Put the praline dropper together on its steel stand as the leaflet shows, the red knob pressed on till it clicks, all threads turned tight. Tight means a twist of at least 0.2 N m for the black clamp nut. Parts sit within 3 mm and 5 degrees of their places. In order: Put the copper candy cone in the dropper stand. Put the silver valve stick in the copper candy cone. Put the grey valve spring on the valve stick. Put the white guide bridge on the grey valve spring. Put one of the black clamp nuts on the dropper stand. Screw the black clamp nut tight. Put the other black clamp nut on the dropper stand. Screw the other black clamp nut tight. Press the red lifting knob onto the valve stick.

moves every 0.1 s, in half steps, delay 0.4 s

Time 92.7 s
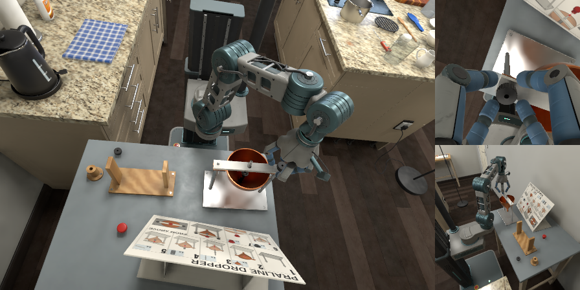C558 R569651326500600500408500539042t500470657i530500658m500531658r470500657e524604379

R500460500
R500476500
hold
hold
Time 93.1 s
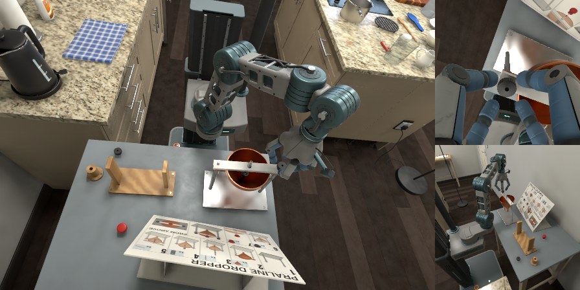C558 R569644326500600500408500539042t500470657i530500658m500531658r470500657e526604378

hold
hold
hold
hold
R499502498
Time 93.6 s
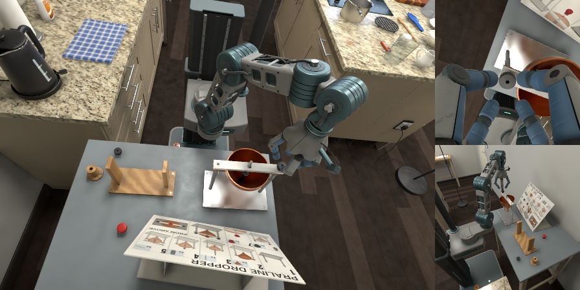C558 R569641326500600500408500539042t500470657i530500658m500531658r470500657e527605377

hold
R500500500
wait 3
Re508498507
Re514498513
Re518498515
R497500502t500497500i503500500m500502500r497500500
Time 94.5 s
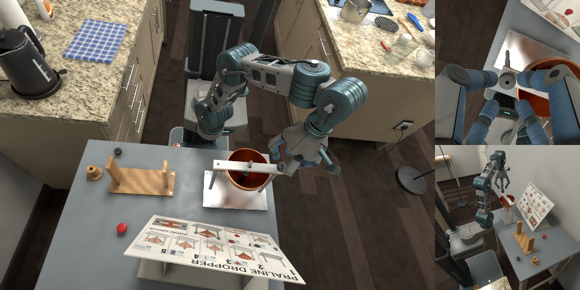C558 R569641326500600500408500539042t500470657i530500658m500531658r470500657e527605377

R479500515494494497500e480492537
R455500531488486491500t500498500m500502500e446492566
R430498550481480488500r499500500e410498592
R409502558479476487500e385512604
